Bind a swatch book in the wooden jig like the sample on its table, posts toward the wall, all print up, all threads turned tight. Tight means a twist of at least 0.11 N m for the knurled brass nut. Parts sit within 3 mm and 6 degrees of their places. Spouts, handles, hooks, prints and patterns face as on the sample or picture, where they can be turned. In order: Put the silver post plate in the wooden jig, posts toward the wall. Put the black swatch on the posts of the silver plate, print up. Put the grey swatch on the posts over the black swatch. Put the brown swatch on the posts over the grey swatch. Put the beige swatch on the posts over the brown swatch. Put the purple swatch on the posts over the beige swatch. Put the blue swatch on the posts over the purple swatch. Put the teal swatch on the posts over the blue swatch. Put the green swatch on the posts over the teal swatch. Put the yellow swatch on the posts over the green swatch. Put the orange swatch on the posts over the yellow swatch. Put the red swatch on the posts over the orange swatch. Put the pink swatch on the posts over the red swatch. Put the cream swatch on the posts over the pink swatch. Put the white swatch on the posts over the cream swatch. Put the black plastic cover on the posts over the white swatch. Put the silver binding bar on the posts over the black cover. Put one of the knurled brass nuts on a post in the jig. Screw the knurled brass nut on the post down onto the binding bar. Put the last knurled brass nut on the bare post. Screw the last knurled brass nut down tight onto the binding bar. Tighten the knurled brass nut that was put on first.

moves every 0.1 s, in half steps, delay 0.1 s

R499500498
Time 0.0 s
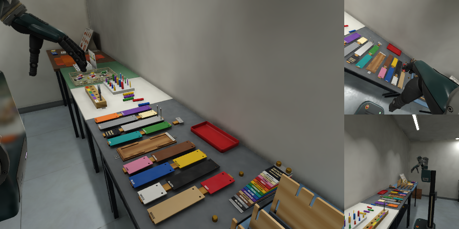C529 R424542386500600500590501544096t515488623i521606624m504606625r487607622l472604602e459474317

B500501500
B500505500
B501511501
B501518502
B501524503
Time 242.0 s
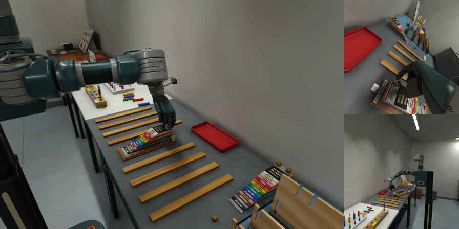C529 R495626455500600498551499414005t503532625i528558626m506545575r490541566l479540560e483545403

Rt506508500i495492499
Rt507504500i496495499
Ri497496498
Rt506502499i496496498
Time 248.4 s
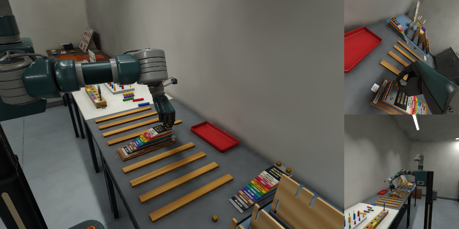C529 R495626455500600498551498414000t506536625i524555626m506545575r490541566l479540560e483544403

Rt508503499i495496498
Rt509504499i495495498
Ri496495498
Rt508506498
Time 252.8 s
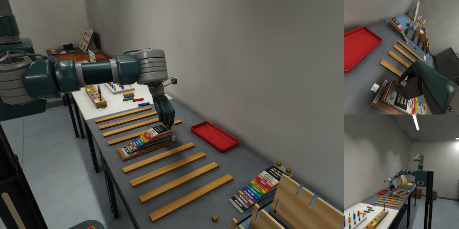C529 R495626455500600498551499414005t515531625i516558626m506544573r490540564l479539558e483545403

Rm500500497
Rm500500497r499500497l500501498
hold
Rm500500497r499501498l500501499
hold
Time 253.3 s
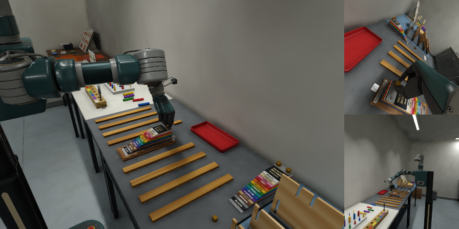C529 R495626455500600498551499414005t515532625i516558626m506544568r490540560l479540554e483544403

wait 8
R498500501
hold
hold
Rt501506499i501494499m500500501
Rt500499500i500501500m500500502r500500502l500500501
Rt500495500i500505500m500500503l500500502
Rt497496500i503504500m500500503r500500503l500499503
Rt492499500i507501500
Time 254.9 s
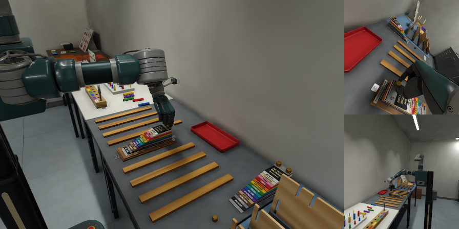C529 R495626455500600498551499414006t515530625i516559626m507544567r490541560l478540554e483545403

R497500499t489504500i511497500m500500502r500500502l501500502
Rt489506500i510494500r500500502
Rt494507500i505494500m500500502l501500501
Rt501507500i499493499l500500501
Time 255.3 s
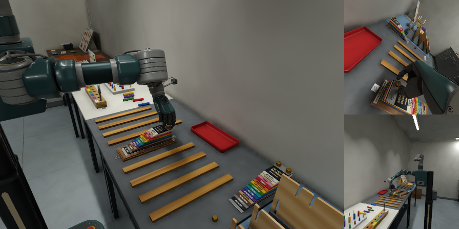C529 R495627455500600498551498414006t504530625i527559627m507544571r490541563l479540557e483545403

Rt506508499i495492498r500500501
Rt507507499i495492498m500500501l500500501
Rt506504500i497495499
Rt506503500
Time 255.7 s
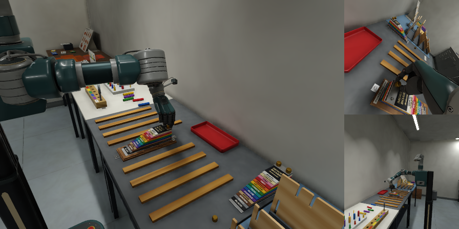C529 R495627455500600498551498414000t504537625i525554626m507544572r490541565l478540558e483545403

Rt507503499i497496498r500500501
Rt508503499i495496498
Rt509503499i495496498
Rt510503499i495496498m500500501
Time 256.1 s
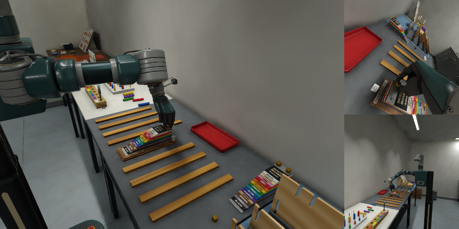C529 R495627455500600498551498414000t505536625i523555627m507544573r490541565l478540559e483545403

Rt511504499i496495498
hold
hold
Rt506498500i498504500
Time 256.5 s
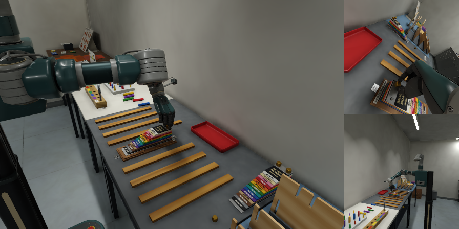C529 R495627455500600498552498414003t510532625i517557626m507544573r490541566l478540559e483545403

Rt506495500i499506500
Rt503495500
Rt496498500i505503500
Rt489502500i510499500l500500501
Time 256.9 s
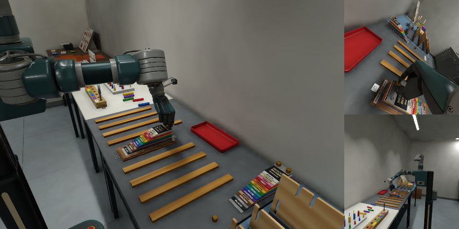C529 R495627455500600498552499414009t515529625i515561626m507544574r490541566l478540559e483545403

Rt487505500i512495500
Rt491507500i508494500
Rt498507500i502493499
Rt504508499i497492498l501500500
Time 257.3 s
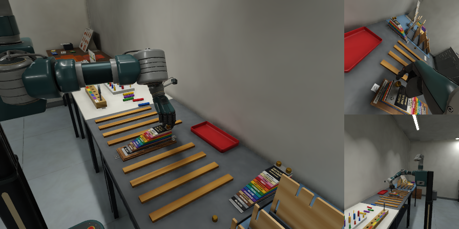C529 R495627455500600498551499414005t502531625i528558626m507544574r490541566l478540560e483545403

Rt507508499i495492498
Rt507504500i496495499
hold
Rt507503500i497496499
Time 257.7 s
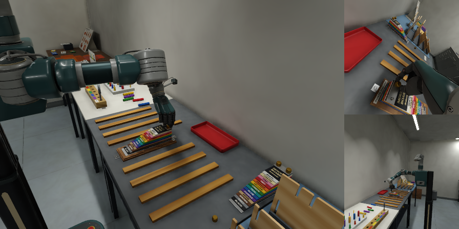C529 R495627455500600498551498414000t505537625i525554626m507544574r490541566l479540560e483545403

Rt508503499i496496498
Rt509503499i495496498
Rt510503499i495496498
Rt510504499i495496498
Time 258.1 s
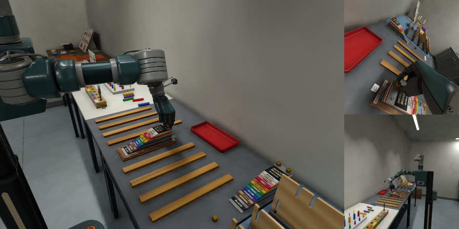C529 R495627455500600498552498414000t506535625i522556626m507544574r490541566l479540560e483545403

Rt511505499
hold
Rt506503499i500496499
Rt504498500i499501500
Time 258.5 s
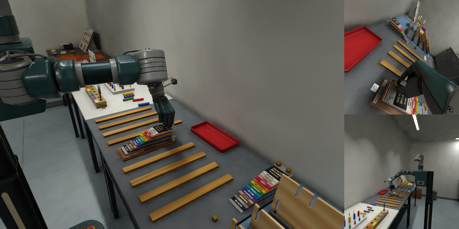C529 R495627455500600498552498414001t511534625i517556626m507544574r490541566l479540560e483545403

Rt503493500i499507500
Rt503493500i499507500
Rt502495500
Rt500498500
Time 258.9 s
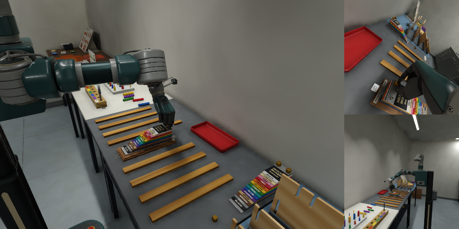C529 R495627455500600498552499414009t515529625i516560626m507544574r490541566l479540560e483545403

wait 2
Rt500501500i500501500
Ri500502500m500499501
Rr500499500l500499500
R496494501t499499500i499504500
R497478499
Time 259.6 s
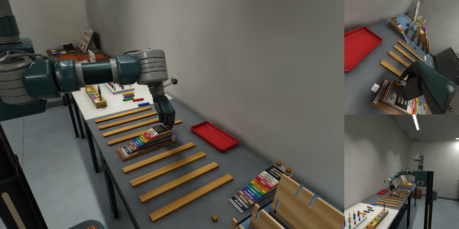C529 R495627455500600498551499414011t516528625i515564626m507544574r490541566l479540560e483545403

R500464493i500503500
R511462462
R520472429
R530482404
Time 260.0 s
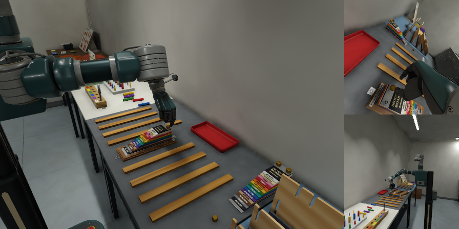C529 R497620450500600498552498414014t515527625i515567626m507543575r490540566l479539560e484541399

R533494397
R533498394
R531500395499500498500e501488403
R531498395e495488405
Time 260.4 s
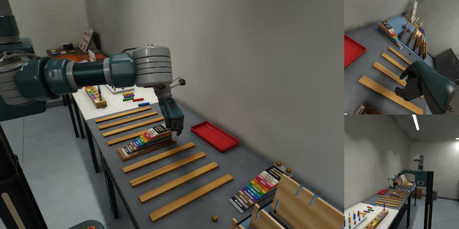C529 R503619432500600499551499414014t515527625i515567626m507543575r490540566l479539560e487538379

R531498395e489490404
R533498394
R533498394
R533500394
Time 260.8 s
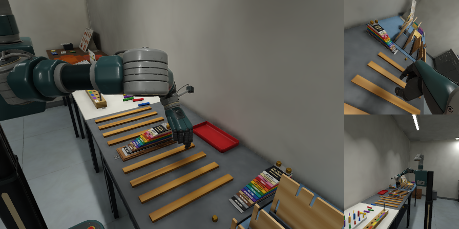C529 R511619407500600499551499414014t515527625i515567626m507543575r490540566l479539560e485536359

R533498394
R531498395
R531500395e458524411
R531504395e456528419
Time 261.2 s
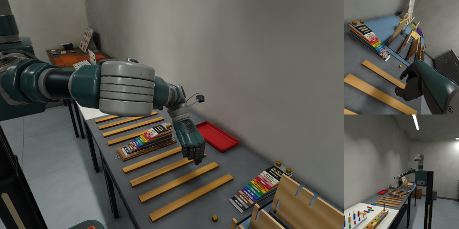C529 R518619386500600499551499414014t515527625i515567626m507543575r490540566l479539560e478537340

R531510395499500498500e454536423
R530518401
R528530405
R525544419
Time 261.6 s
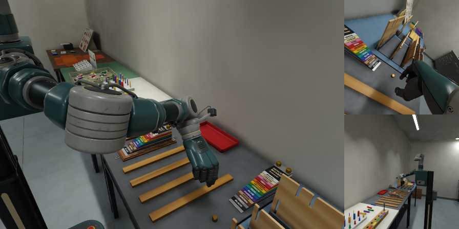C529 R525622365500600499552499414014t515527625i515567626m507543575r490540566l479539560e469543324

R521558431
R514568452499500498500
R508570468
R501554487
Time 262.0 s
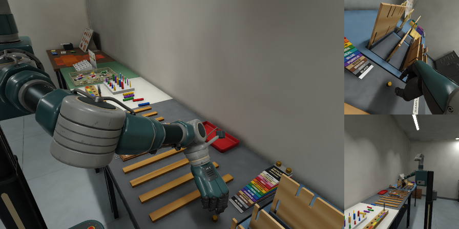C529 R529635352500600499552499414014t515527625i515567626m507543575r490540566l479539560e466546321

R499534496
hold
R496502501
hold
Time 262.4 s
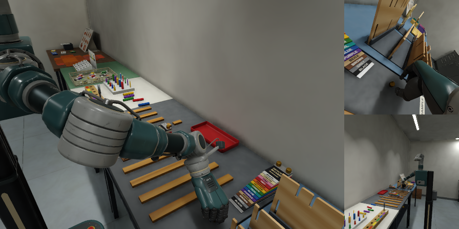C529 R530641351501600498551498414014t515527625i515567626m507543575r490540566l479539560e467548323

hold
hold
R507508510
R514516517
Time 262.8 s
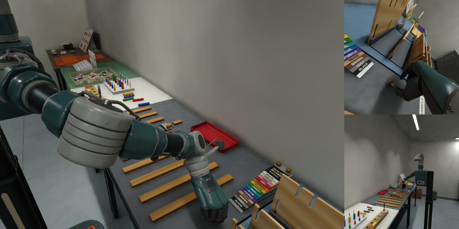C529 R530641351501600498551498414014t515527625i515567626m507543575r490540566l479539560e467548323

R513524516
R504524507
R498516501
hold
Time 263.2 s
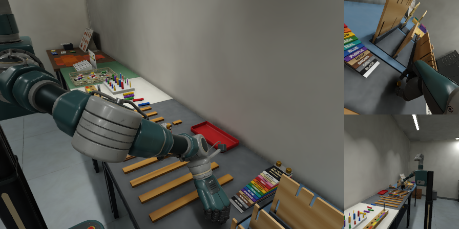C529 R532646353500600498551498414014t515527625i515567626m507543575r490540566l479539560e471550327

hold
Rt500504500i500496500
Rt500506500i500494500
Rt500506500i500494500
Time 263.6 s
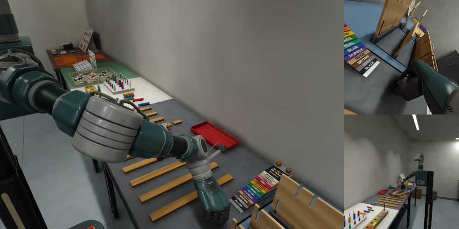C529 R532647353501600498551498414011t515528625i515566626m507543575r490540566l479539560e471550327

Rt500505500i500494500
Rt500504499i500495499m500500499
Rt501508497i502491497m500500497r500501498l500501498
Rt501509497i502491497r500500497l501500497
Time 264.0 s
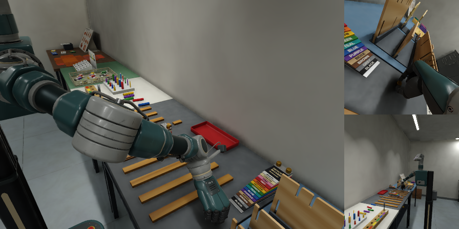C529 R532646353501600498551498414004t515532625i515561626m507543574r490540566l479539560e471550327

Rt501510497i502491497m500500497r500500497l501501497
Rm500500497r500500497l501501497
Rm500500497r500500497
Rm500500497r500500497l500500498
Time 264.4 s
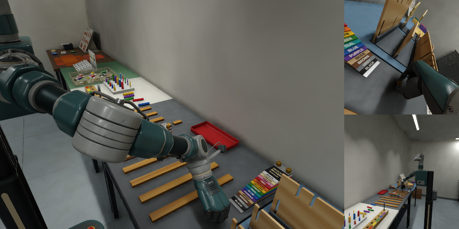C529 R532646353501600498551498414004t515533624i516560625m507544570r490540562l479540556e471550327

R497496499m500500497r500500497l500500498
R497480499
R498458501m500500497r500501497l500501498
R497432502
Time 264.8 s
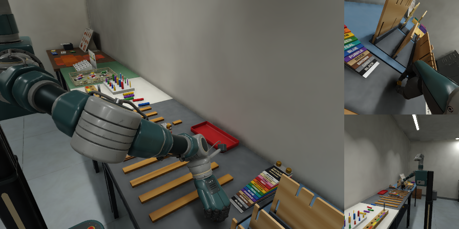C529 R532645353501600498551498414004t515533624i516560625m507544567r490540559l479540554e470550327

R495414503m500500497l500501498
R489406517
R482410534m500501498r500501499l500501499
R471436565
